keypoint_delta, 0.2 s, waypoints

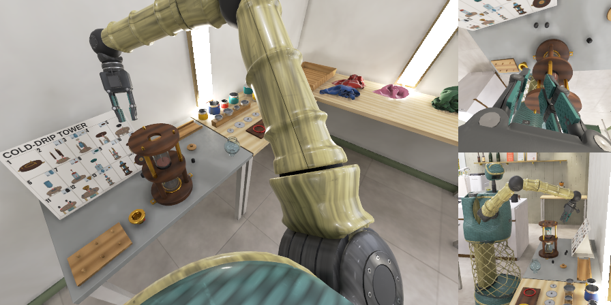R -368 340 557, 14 89 -44, 94 3 34, 29. Camera 669, 0 68 73, 100 0 0

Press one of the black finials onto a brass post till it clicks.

R493534514504495490505492486
